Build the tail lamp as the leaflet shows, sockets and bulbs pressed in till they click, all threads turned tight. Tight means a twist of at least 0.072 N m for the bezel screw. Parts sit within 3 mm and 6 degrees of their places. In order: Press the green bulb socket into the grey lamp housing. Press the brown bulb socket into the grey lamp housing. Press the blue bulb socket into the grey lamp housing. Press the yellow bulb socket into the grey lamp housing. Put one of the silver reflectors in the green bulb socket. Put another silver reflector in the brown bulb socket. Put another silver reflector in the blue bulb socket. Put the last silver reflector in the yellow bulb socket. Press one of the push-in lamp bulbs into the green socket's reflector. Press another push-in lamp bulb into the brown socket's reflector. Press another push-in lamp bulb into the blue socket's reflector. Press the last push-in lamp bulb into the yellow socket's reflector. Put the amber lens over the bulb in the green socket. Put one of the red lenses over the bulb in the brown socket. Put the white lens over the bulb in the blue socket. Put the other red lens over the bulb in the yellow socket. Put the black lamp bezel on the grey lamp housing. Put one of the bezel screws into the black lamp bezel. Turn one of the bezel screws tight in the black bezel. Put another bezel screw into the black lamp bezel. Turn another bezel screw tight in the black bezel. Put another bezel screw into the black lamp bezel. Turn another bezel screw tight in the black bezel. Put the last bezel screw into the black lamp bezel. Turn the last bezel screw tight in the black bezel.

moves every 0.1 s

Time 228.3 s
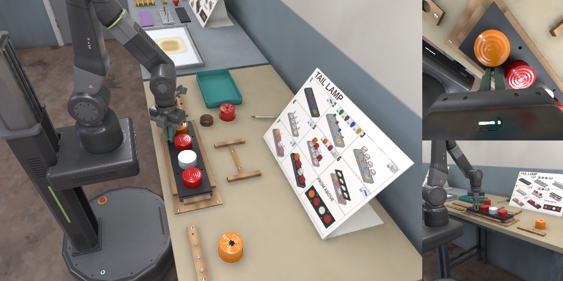C543 R466681442500600500589500455007e422542456

R500500501500500500507
hold
hold
R500500500500496499500
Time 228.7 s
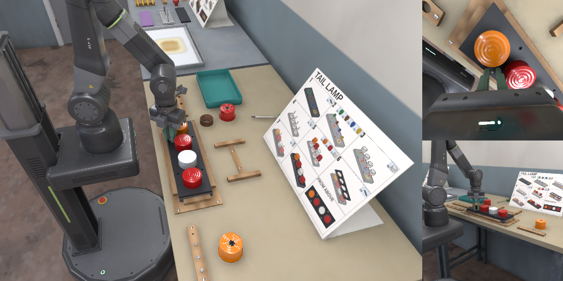C543 R466681443500600500590500455014e422542456

R499499500500477500500
R499499500500456500500
R500499500500446500500
R500500500500444500500
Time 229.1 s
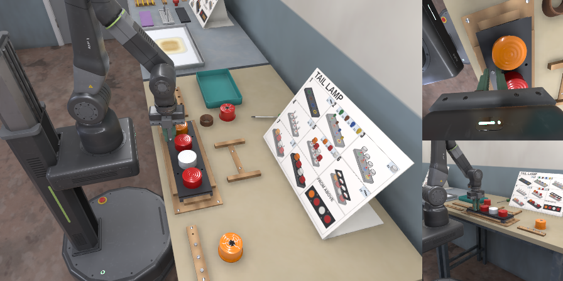C543 R466681443500600500598500518014e422542456

R500500500500444500500
R500500500500448500500
R500499500500467500500
R500500500500488500500
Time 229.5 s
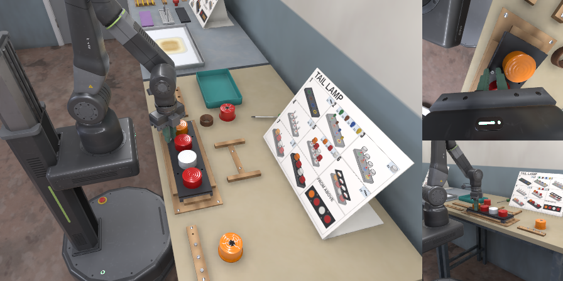C543 R466681442500600500571500571014e422542456

hold
hold
R499499500499500500485
hold
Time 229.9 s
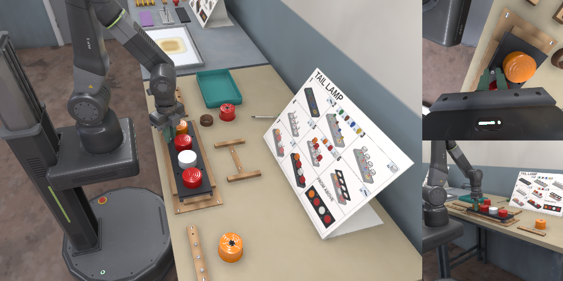C543 R466681442500600500570500571013e422542456

hold
hold
R500500500500504500500
R500500500500522500500
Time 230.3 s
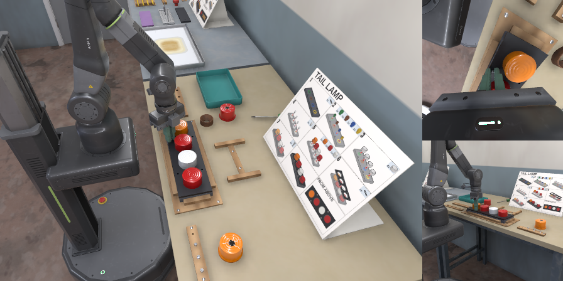C543 R466681442500600500575500567007e422542456

R500500500501542500500
R499500500501551500500
R499500500500553500500
R499500500500553500500
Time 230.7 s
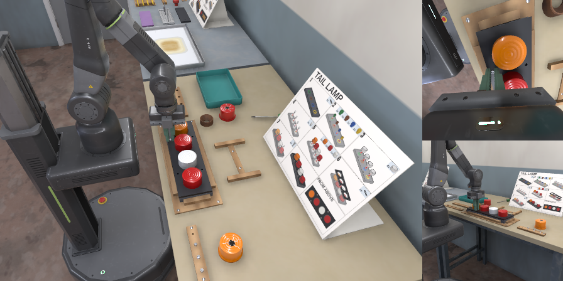C543 R466681442500600500600500498007e422542456

R499500500500550500500
R499500500500535500500
R499500500500519500500
R499500500500508500500
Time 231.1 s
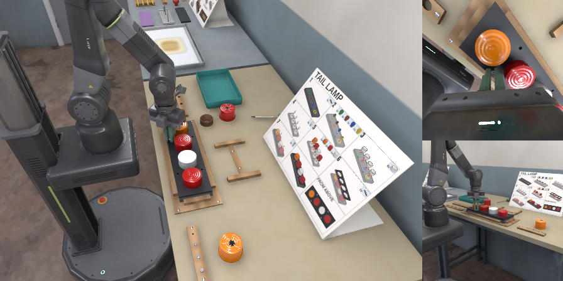C543 R466681442501600500590500456007e421542456

hold
hold
R499500501500500500510
R499500501500500500508
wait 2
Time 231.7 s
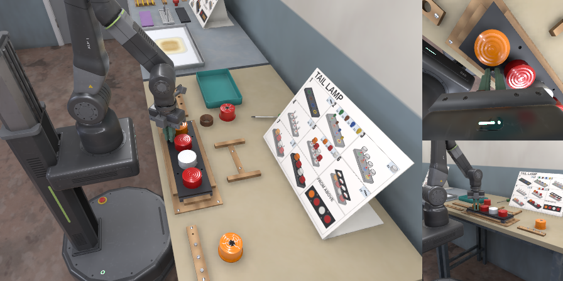C543 R466681442501600500589500455017e421542456

R500500500
hold
hold
hold
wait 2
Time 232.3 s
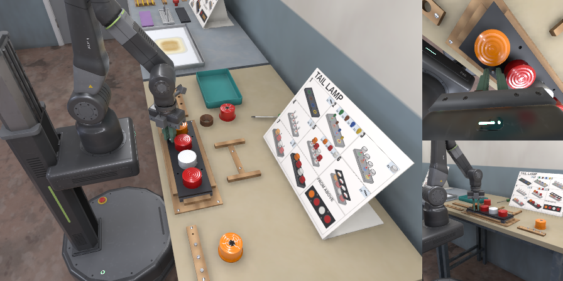C543 R466681442501600500589500455015e421542456

R500486500
R500472499500499500500
R501464492500496500500
R504464483500491500505
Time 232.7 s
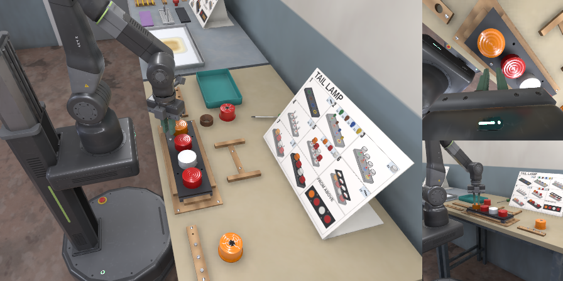C543 R466669440501600500591500459015e409541455

R508475469500486500500
R511489458499483500500
R513498453499482501500
R512500452499481501500
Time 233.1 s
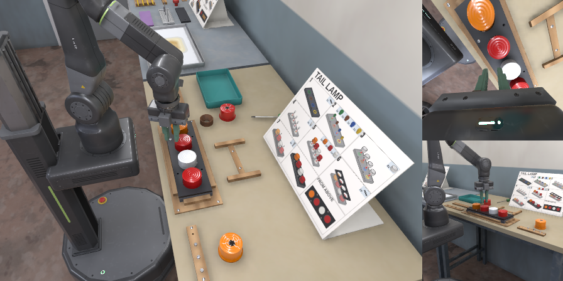C543 R471664422500600500599500483020e411541453

R512500452499481500500
R512500452499481500500
R512500452499481500500
R512501452500481500500
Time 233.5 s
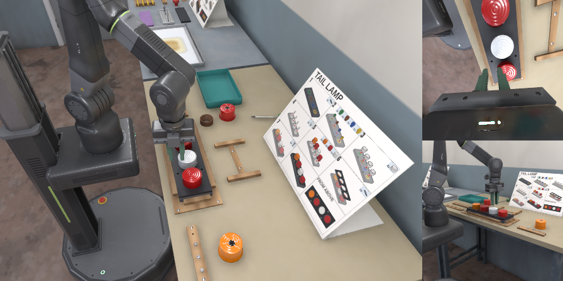C543 R476664401500600500599500512020e422543446

R512501452500481500500
R512500452499481500500
R512500453499481500500
R512500453499481500500
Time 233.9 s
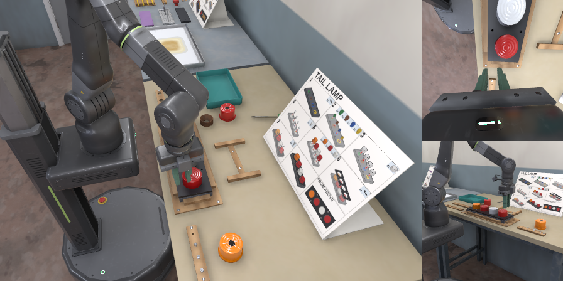C543 R481664383500600501593500536020e432547435

R512500453499482500500
R512500454499482500500
R512502454499481500500
R511505455499481500500
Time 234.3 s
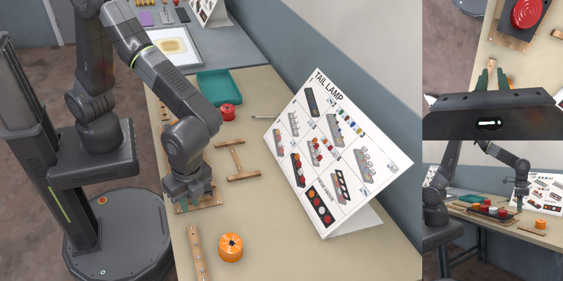C543 R487665360500600500578500563020e441553422

R510514460499482500500
R508523468500483499500
R505525481500487499500
R501521493499492500500
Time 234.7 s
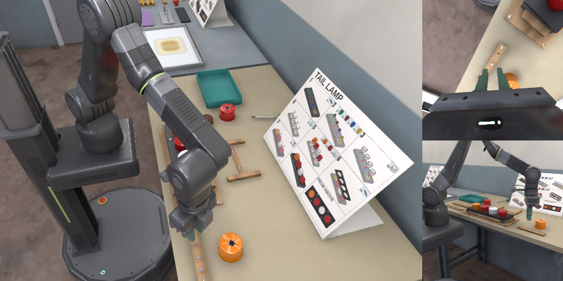C543 R491675348500600501562500578020e448561411

R500512500499496500500
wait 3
R499499501
hold
R498498501
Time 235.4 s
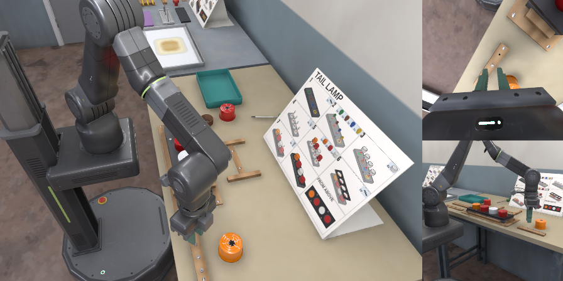C543 R491677348500600500560500580020e449562410

hold
hold
hold
R500508501
R500516501
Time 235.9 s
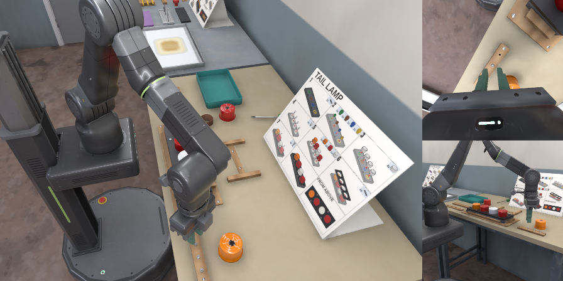C543 R490677348500600500560500580020e449563410

R500518501
R500516501
R499513501
R499510501
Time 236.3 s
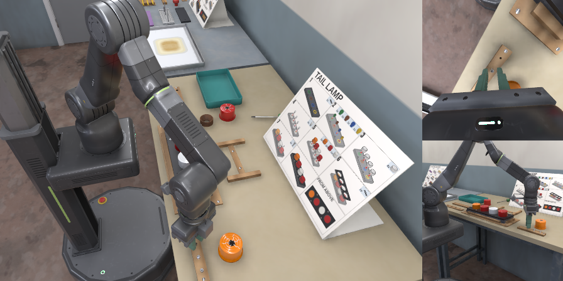C543 R490685348500600500560500580020e452566407

R499505500
hold
hold
R500499501500500500480
hold
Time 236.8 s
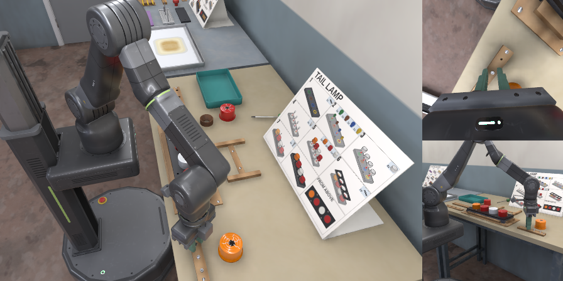C543 R490686348500600500560500580020e453566406

R499499501
hold
hold
hold
R500489501500498500500
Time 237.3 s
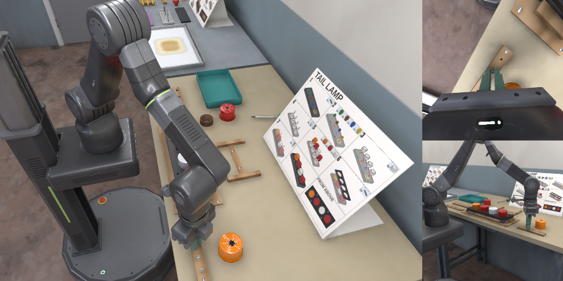C543 R490686348500600500560500580007e453566406

R500479502500495500500
R500471504499489500500
R499469506500485500500
R500469511500483500500
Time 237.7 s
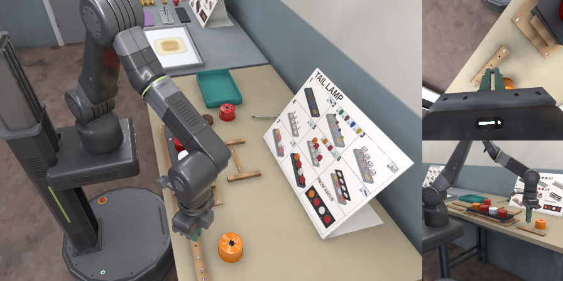C543 R490676349500600500548500588007e449561411

R501472517500482500500
R501477524500482500500
R501483529500482500500
R501490532500482500500
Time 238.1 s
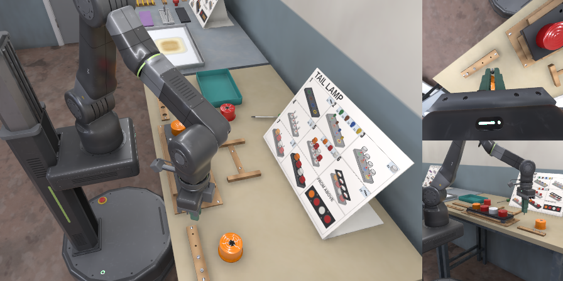C543 R491666359500600499523501597007e444555420

R501495533500482500500
R501498534500482500500
R501499534500482500500
R502499534501483500500
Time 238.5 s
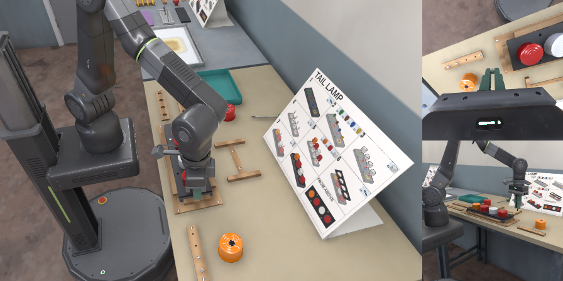C543 R492664373500600499495501600007e441551428

R502500534501483500500
R501500534500482500500
R501499534500482500500
R501499534500482500500
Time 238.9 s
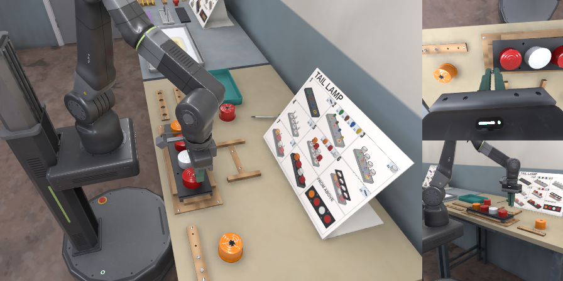C543 R492665388500600499469501595007e438548436

R502500534500482500500
R502501535500482500500
R501503534501483500500
R501508531501483500500
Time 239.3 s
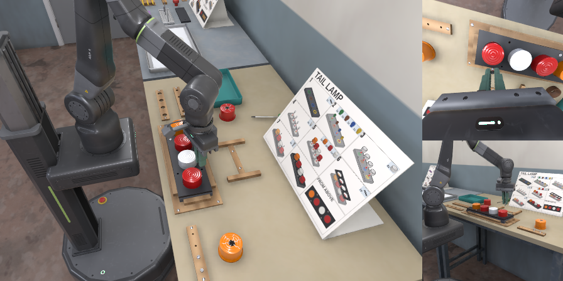C543 R493665402500600499445500584007e435546442

R501513527500483500500
R500517517500489500500
R500518506500496500500
R500512500
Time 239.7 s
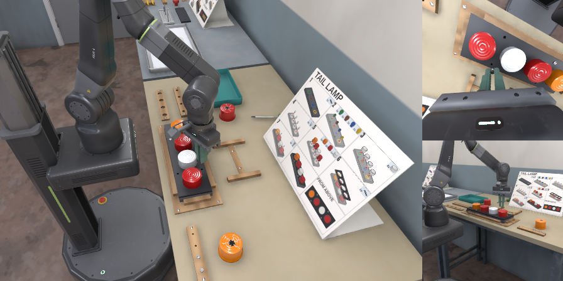C543 R494672410500600500432500573007e439547444

R499504500
hold
hold
R500501501
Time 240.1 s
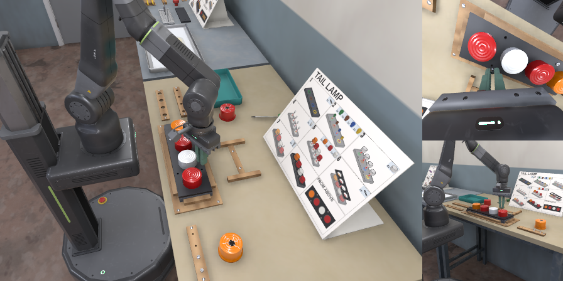C543 R494673409500600500432500573007e439548443

R500503501
hold
R499500500
hold
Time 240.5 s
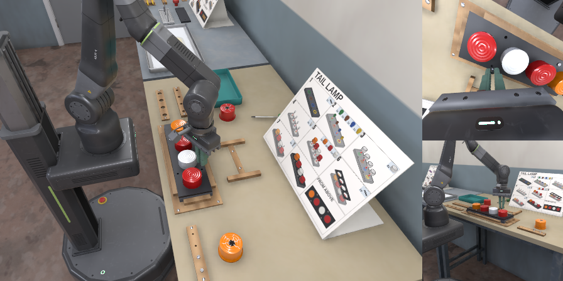C543 R494674409500600500432500573007e440548443

hold
R499503500
R499507499
R499508499
R499507499
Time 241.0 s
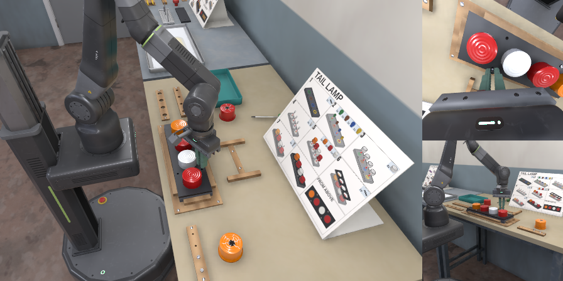C543 R494677409500600500432500573007e442549442

R499507500
R499507501
R499507501
R499506501
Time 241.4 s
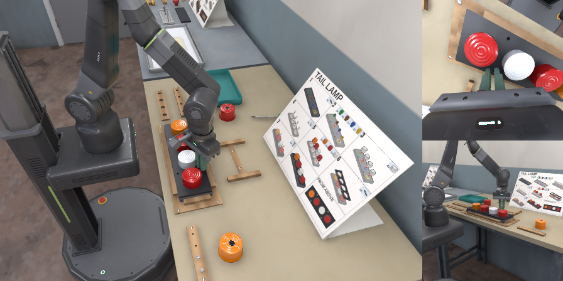C543 R494680409500600500432500573007e444550442

hold
hold
hold
R499501500500522500500
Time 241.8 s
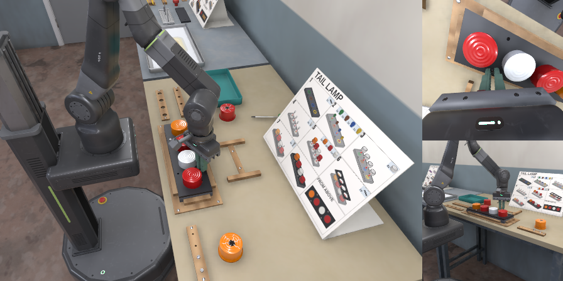C543 R494681409500600500432500573007e445550441

R499501500500544500500
R499501500500553500500
R499501500500554500500
R500500500500554500500
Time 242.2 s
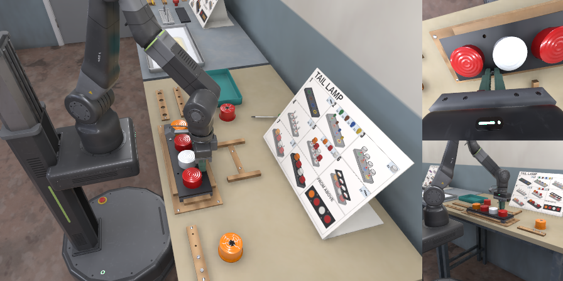C543 R494681409500600500496500600007e445550441

R500500500500554500500
R500500500500554499500
R499500500500553499500
R499500500500553500500
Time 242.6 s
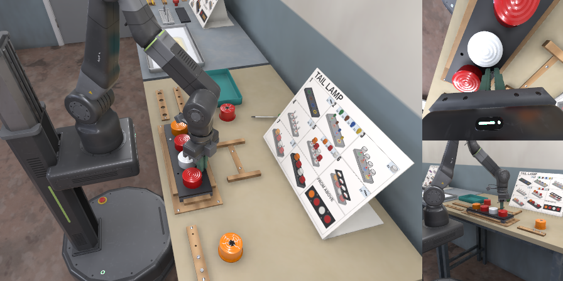C543 R494681409500600500569500572007e445550441

R499500499500554500500
R499500499500554500500
R499500499500553500500
R499500499499553500500
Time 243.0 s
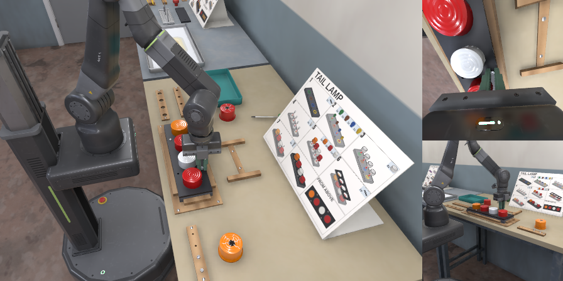C543 R494681409500600500600500501007e445550441

R499500499499554500500
R499500499500554500500
R499500499500553500500
R499500499499553500500
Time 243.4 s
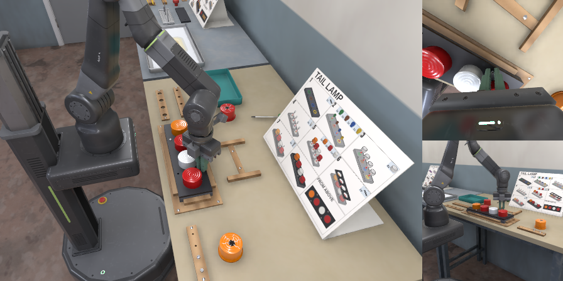C543 R494681409500600500570500429007e445550441

R499500500499553500500
R499500500500554500500
R499500500500550500500
R498500499499531500500
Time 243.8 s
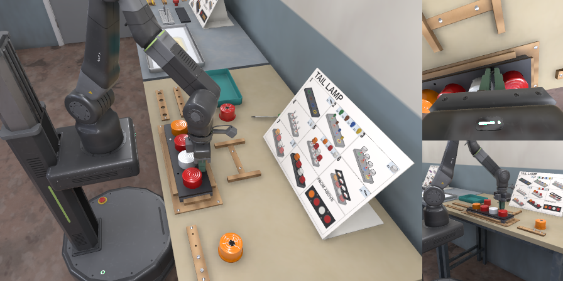C543 R494681409500600500500500400007e445550441

R498500499499511500500
hold
R499500500500500500500
hold
hold
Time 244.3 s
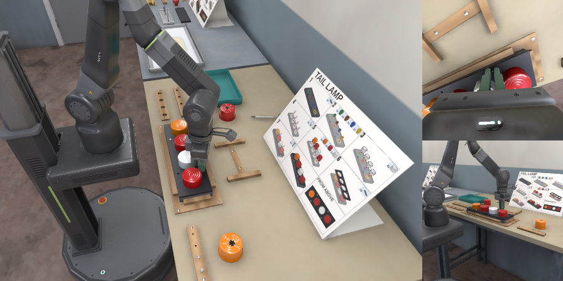C543 R494681409500600500490500401007e445550441

R499500500500499500510
R498500500500500500507
hold
hold
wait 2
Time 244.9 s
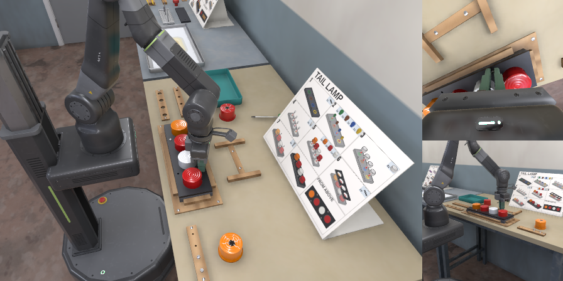C543 R494681409501600500489500401007e445550441

hold
R499500500
R500499500499495500500
R500499500499476500500
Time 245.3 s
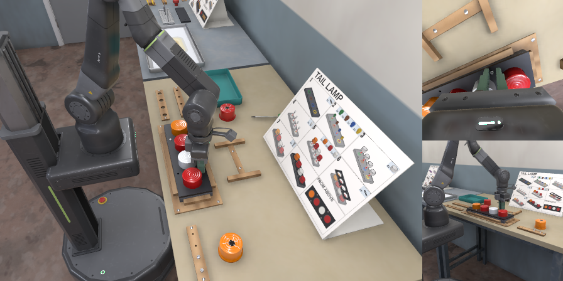C543 R493681409500600499496499400014e445550441

R499499501500456500500
R499499501500446500500
R499499500500444500500
R499500501500444500500
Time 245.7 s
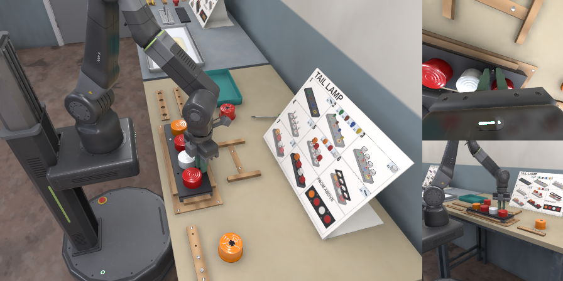C543 R493681409500600500569500427014e445550441

R500500501500444500500
R500499501500444500500
R499499500500444500500
R499499500500444500500
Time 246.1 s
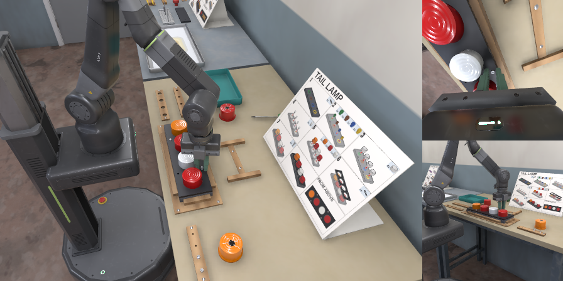C543 R493681409500600500600500502014e445550441

R499499501500444500500
R499499501499444500500
R499499501499444500500
R500499500500444500500
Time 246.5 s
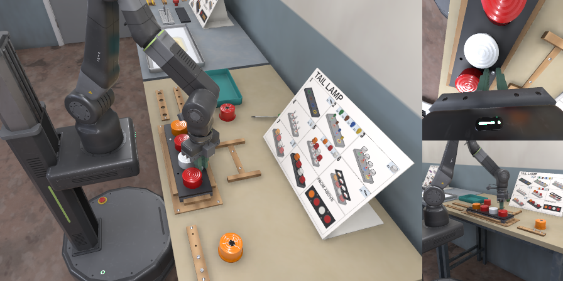C543 R493681409500600500565500576014e445550441

R500499500500444500500
R499500500500444500500
R499500501500444500500
R499499501499444500500
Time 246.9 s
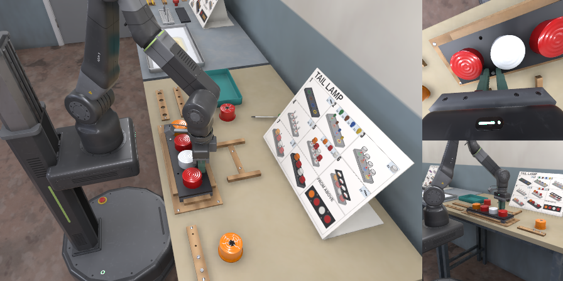C543 R493681409500600500487500599014e445550441

R499499501499444500500
R499499501500444500500
R500499500500444500500
R499499500500444500500
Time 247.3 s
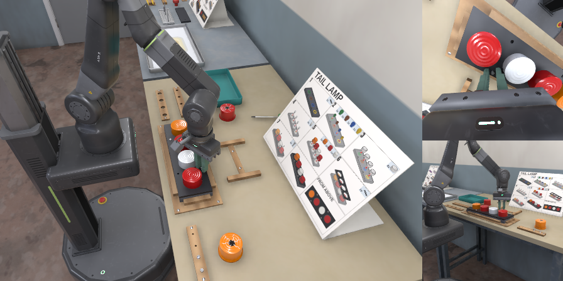C543 R493680409500600500418500557014e445550441

R499499501499444500500
R499499501499444500500
R499499501500444500500
R499499500500444500500
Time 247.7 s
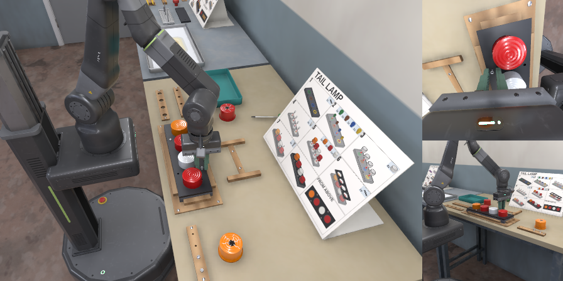C543 R493680409500600500403500477014e444550441

R500500500500444500500
R500500501500444500500
R499499501500448500500
R499499500500467500500
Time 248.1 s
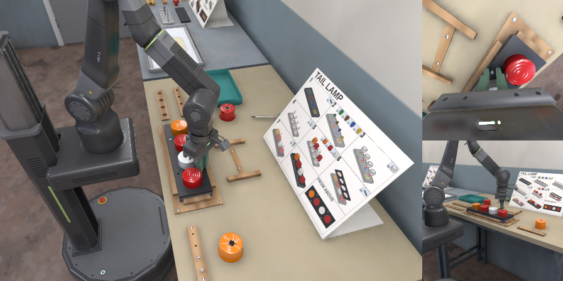C543 R493680409500600500446500416014e445550441

R499499500500488500500
hold
hold
R499500501500500500485
hold
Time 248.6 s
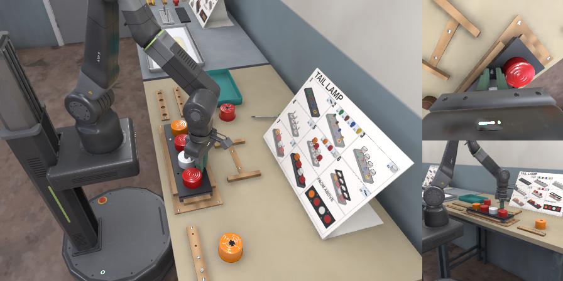C543 R493680409500600500450500413014e445550441

hold
hold
hold
hold
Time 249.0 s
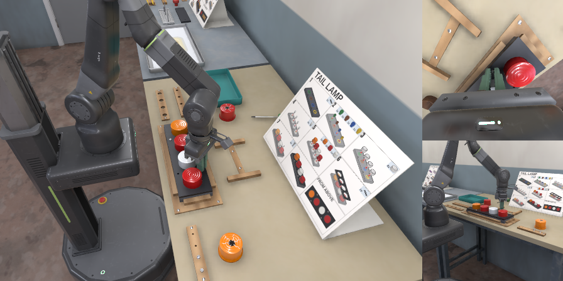C543 R494680409500600500450500413007e445550441

R499499500499513500500
R499499500499535500500
R499499500500550500500
R499499500500555500500
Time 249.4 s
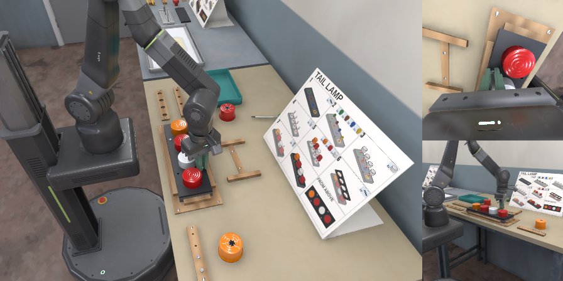C543 R494680409500600500413500452007e445550441

R499499500500556500500
R499499500500556500500
R499499500500556500500
R499499500499556500500
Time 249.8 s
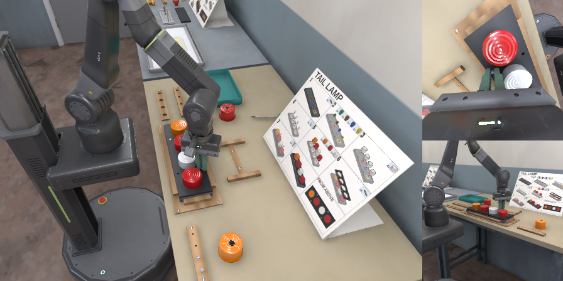C543 R494680409500600500405500533007e445550441

R499499500499556500500
R500499500500556500500
R500499500500556500500
R500500500500556500500
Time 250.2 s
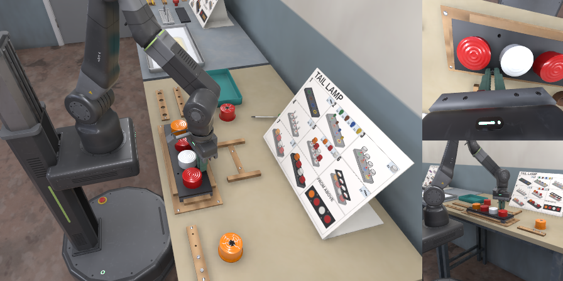C543 R494680409500600500461500592007e445550442

R499500500500556500500
R499500499500556500500
R499500499500556500500
R499500499500556500500
